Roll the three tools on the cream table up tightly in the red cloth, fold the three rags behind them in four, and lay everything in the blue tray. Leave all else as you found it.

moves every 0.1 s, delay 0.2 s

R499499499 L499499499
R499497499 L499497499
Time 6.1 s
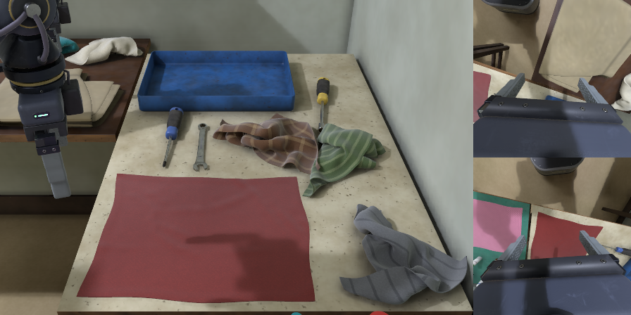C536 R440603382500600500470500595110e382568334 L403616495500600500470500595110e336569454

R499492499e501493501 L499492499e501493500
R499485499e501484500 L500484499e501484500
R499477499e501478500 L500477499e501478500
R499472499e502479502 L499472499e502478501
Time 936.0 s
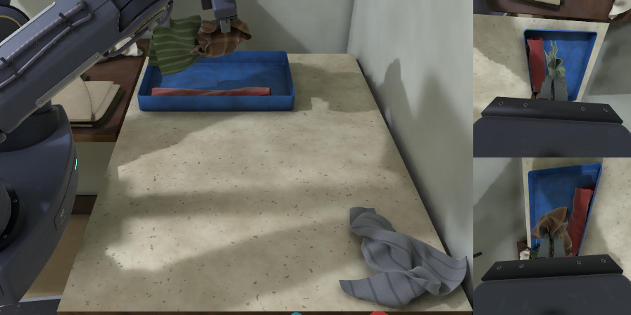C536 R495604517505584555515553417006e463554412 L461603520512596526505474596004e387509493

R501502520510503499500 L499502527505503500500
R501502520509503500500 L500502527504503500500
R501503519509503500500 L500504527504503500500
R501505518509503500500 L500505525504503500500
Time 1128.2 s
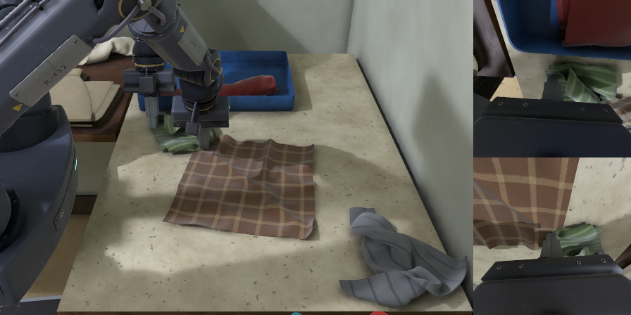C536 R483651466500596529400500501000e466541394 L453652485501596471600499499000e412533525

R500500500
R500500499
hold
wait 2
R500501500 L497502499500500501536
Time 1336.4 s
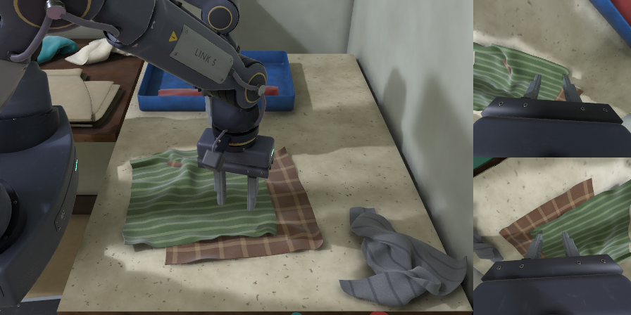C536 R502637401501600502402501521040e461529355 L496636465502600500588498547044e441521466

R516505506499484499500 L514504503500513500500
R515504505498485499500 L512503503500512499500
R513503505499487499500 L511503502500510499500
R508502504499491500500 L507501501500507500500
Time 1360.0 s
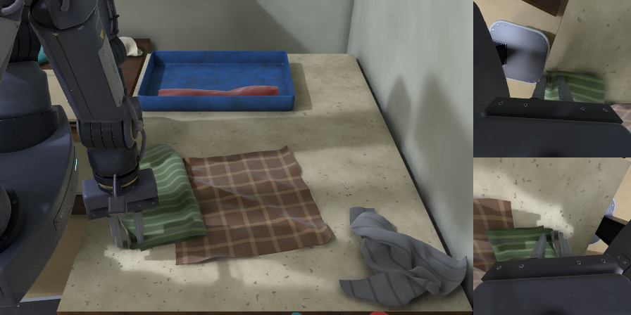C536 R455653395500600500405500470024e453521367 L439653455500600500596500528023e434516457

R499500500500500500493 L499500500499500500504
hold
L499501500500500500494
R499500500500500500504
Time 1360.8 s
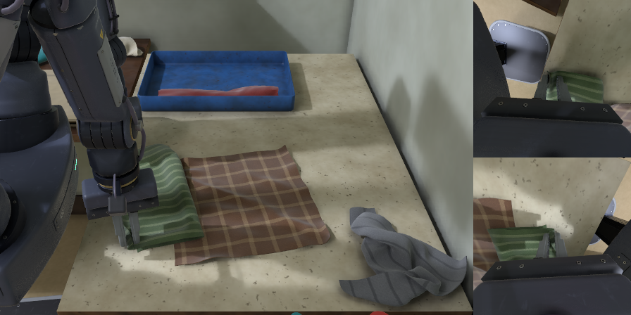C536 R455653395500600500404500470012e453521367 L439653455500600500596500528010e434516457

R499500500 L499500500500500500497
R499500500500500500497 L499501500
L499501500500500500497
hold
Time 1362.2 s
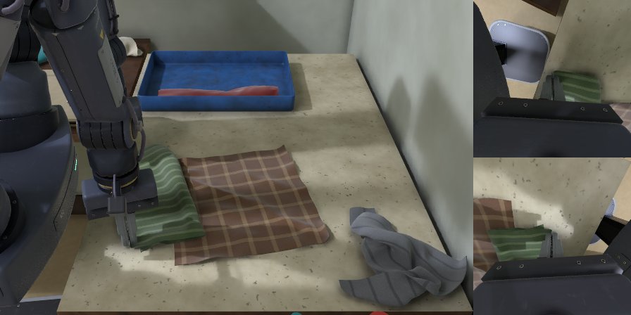C536 R455653395501600500404501470002e453521367 L439653455500600500596500528003e434516457

L499501500
hold
hold
R500501500 L499500500
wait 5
R500499500 L500498500
R500496500 L500496501
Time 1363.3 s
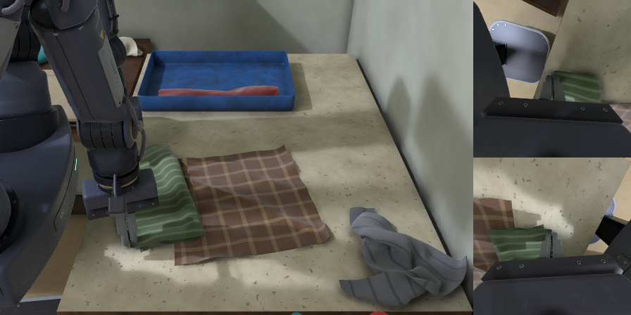C536 R455653395500600500404500470002e453521367 L439653455500600500596500528003e434516457

R501491500 L501491501
R502486501 L502487501
R504482501 L504482501
R506480502500500499500 L506480502
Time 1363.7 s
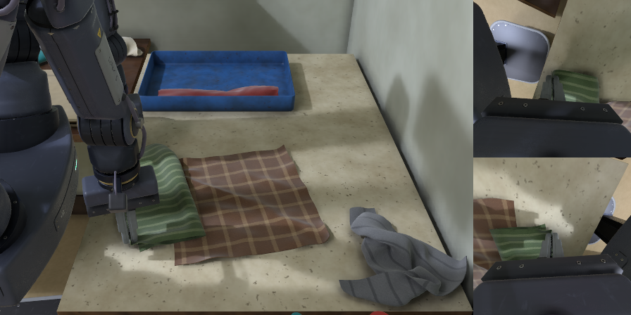C536 R456650395500600500404500470002e451520363 L440650456500600500596500528003e430514459

R510480503500500497500 L509479503500500498500
R512479503500500496500 L512479504500501497500
R515478504500501494500 L516478504500501496500
R517478505500501493500 L517478504500501496500
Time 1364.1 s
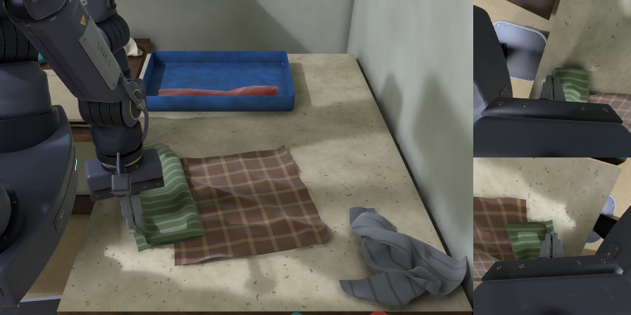C536 R460641396504600500405504470002e445516357 L444641457503600500596498527003e419509466

R518479505500501493500 L518479505500501495500
R519480504500501494500 L519481506500501495500
R520484504500501494500 L520484506
R521486505500501494500 L522486505500501497500
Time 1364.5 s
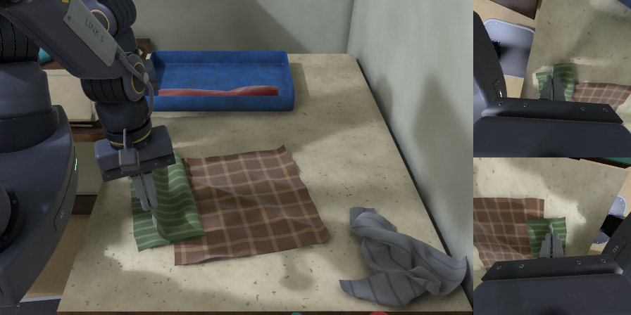C536 R468632398514599500405513472002e439513354 L453632459509600499596491526003e410507472

R522489505500501494500 L523489505500501497500
R522490505500501495500 L523490505501501497500
R520492504500501495500 L521491505501501497500
R518493503501501496500 L518493504
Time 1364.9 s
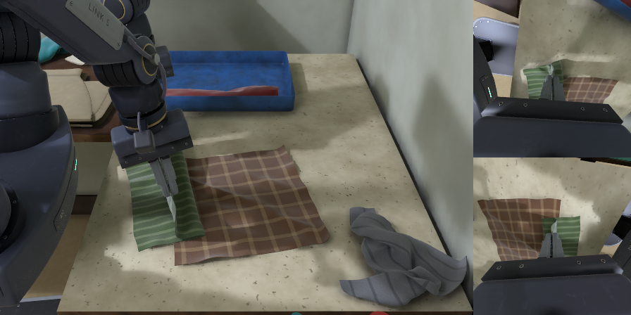C536 R476628400520598499406519473002e438513354 L461628461512599500596488525003e409507475

R513494503501500497500 L513495503500500498500
R507496501500500498500 L508497502
R502498501 L503498501
R500499500
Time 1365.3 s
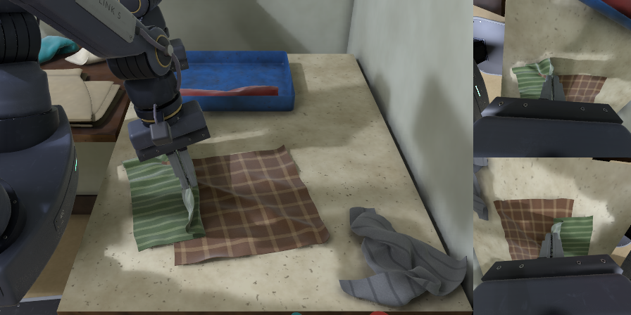C536 R482626401524597500406523474002e439513354 L467626462515599500596486524003e411507475

hold
hold
hold
hold
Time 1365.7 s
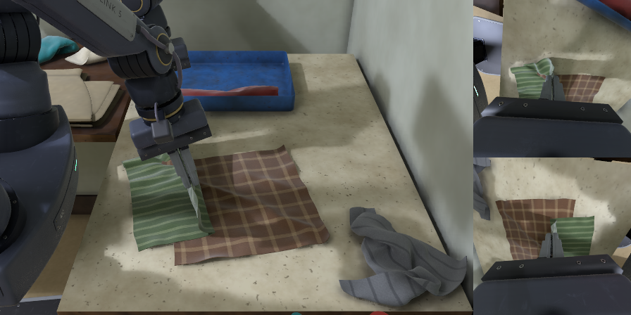C536 R482626401524597500406524474002e439513354 L467626462515599500596486524003e411507475

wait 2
R498501500 L498500499
R496503499500500499500 L496502499500500499500
R493505498500500498500 L492505498
R490507498500500496500 L488508497500500498500
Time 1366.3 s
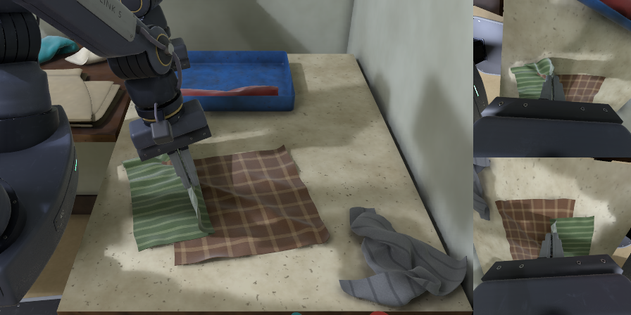C536 R482626401525597500406524474002e439513355 L467626462515599500596486524003e411507475

R487509498500499496500 L486510495500500497500
R485511497500499496500 L485511495500499497500
R485512497500499495500 L484511495500499497500
R485512497500499495500 L484511495
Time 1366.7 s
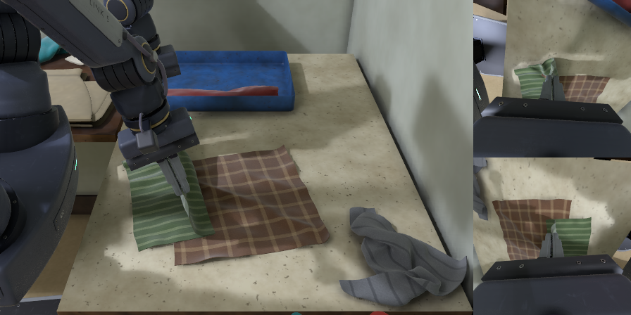C536 R477630400530595500408528473002e438512358 L462630461518598500595482525003e410507473

R485512497500499495500 L484512495499500498500
R485514496500500495500 L485513495499500498500
R485516496500500495500 L485515496500499498500
R486517496499500496500 L487515496
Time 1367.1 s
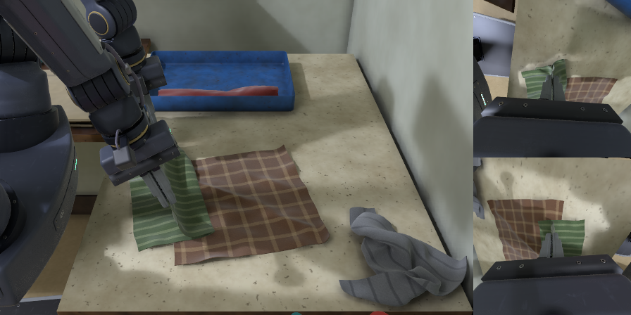C536 R471636399536593500411535472002e438512364 L456636459521598499595480526003e412507468

R487519496499499496500 L487517496
R488520496500499495500 L487517495499499500500
R488519497500499495500 L488517496
R489516498500499496500 L490514497
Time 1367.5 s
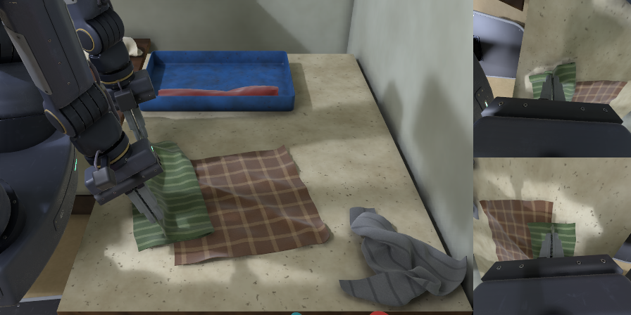C536 R466645397543590500414541471002e444516374 L450643457522598499594479527003e419509458

R492511499500500497500 L492510498
R495506499501500498500 L495505498
L497502499
hold
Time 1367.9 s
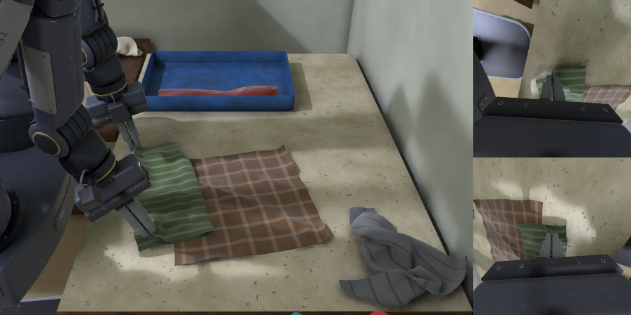C536 R463649397546589500415544470002e452522379 L448647456522598499594479527003e425512452

R500500500 L499500500
hold
hold
hold
hold
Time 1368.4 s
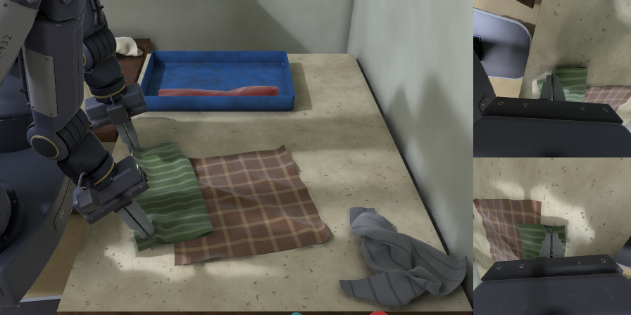C536 R463649397546589500415544470002e453523379 L447647456522598499594479527003e425513452

hold
R499500499 L499500499500499499500
R498500498 L500501498
R498501497499500500500 L499502498
R498501497 L500503498501500500500
R498501498 L499503498
R498501498
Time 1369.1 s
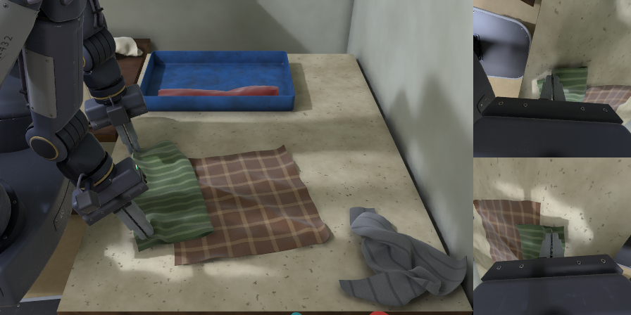C536 R463649396546589500415544470002e453523380 L447648455522598500594479528003e426514449

R499500499500500499500 L499500498
L499500499
hold
hold
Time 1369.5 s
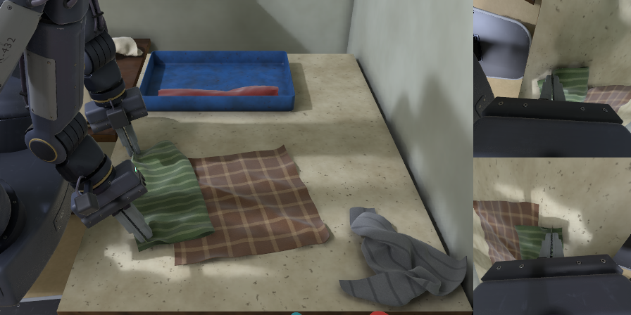C536 R462650395546589499415544470002e454524380 L447649455522598500594479528003e427514448

hold
R499500500500500500520 L499500500500499500519
hold
hold
L500499500
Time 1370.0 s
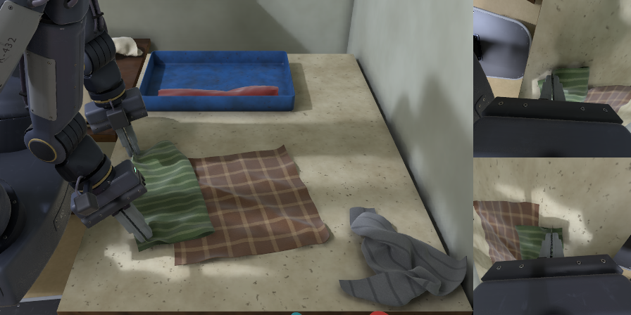C536 R462650395546589499415544470002e454524380 L447649455522598500594479528003e427514448

hold
hold
hold
hold
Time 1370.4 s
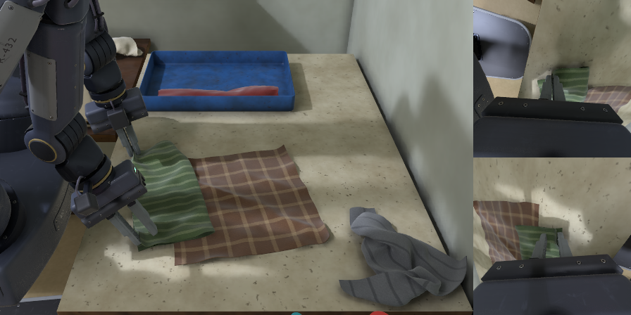C536 R462650395546589499415544470022e454524380 L448649455522598500594479529003e427514448

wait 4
R499499500
R498499500500500501500 L498500500
R497499499 L497499500500500501500
R495500499500500502500 L496499499500500502500
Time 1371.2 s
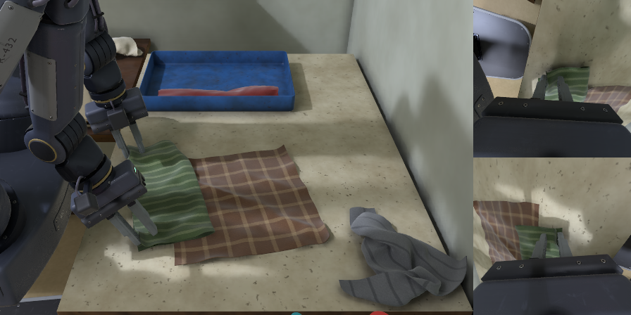C536 R462650395546589499415544470022e454523380 L448649455522598500593479529022e427514448

R492500498500500503500 L494499498499500503500
R490500498500500505500 L492499498500500504500
R489500497500500506500 L490499498500500505500
R489498496500500506500 L491498497500500505500
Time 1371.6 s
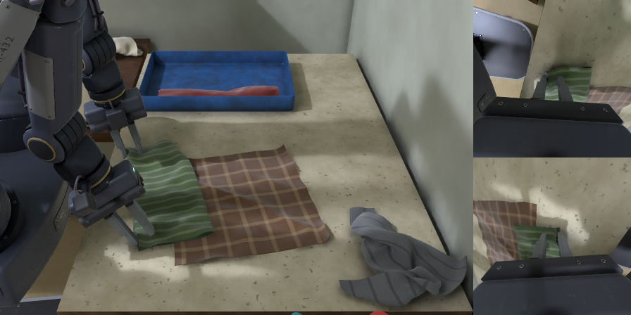C536 R460650395542591499413540470022e453522378 L445649454518598500594483529022e426513450

R490495496500500506500 L491495498500500505500
R492490496500500506500 L493490498500500505500
R494484497500500507500 L495485499500500505500
R497478497500501507500 L498480501500499504500
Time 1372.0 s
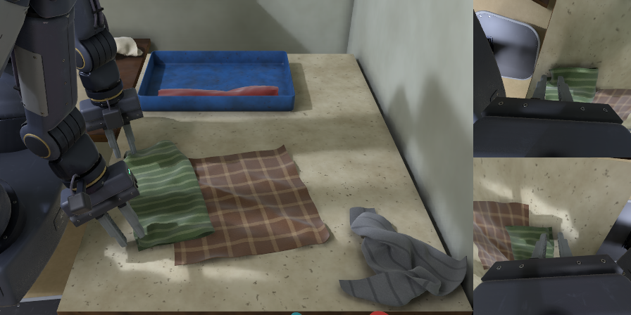C536 R456649393535594499410533470022e448518374 L442648453512599500595489528022e423511455

R502475499500502507500 L501477502499498503500
R509474498501503507500 L507477503499495502500e474492523
R516476498501504507500 L513478504500492501500
R522479495501506507500 L518479504500490501500
